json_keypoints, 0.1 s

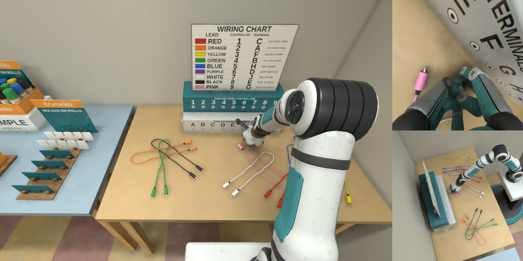R 655 -89 850, 46 -4 -89, -10 -99 -1, 19, tips 0 23 109, 12 -6 147, 14 19 148, 4 -5 127, 22 9 82. Base. Head 0 45. Camera 23 186 1557, 71 0 -71, 0 -100 0
{"arm": {"points": [600.4, -84.3, 956.4, 657.3, -69.7, 849.9, 653.3, -109.0, 849.7], "thumb": [0.0, 23.2, 109.4], "index": [11.7, -5.8, 146.9], "middle": [13.9, 19.1, 147.7], "ring": [3.6, -5.3, 126.9], "little": [21.9, 9.3, 82.2]}, "base": [0.0, 0.0, 0.000], "head": [0.001, 0.785]}

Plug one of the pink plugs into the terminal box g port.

{"arm": {"points": [600.2, -83.6, 954.9, 656.8, -68.0, 848.2, 652.6, -108.7, 847.9], "thumb": [0.0, 28.2, 99.2], "index": [9.7, 3.2, 146.9], "middle": [5.9, 9.4, 142.1], "ring": [9.0, -12.1, 116.0], "little": [20.0, 6.9, 93.4]}}
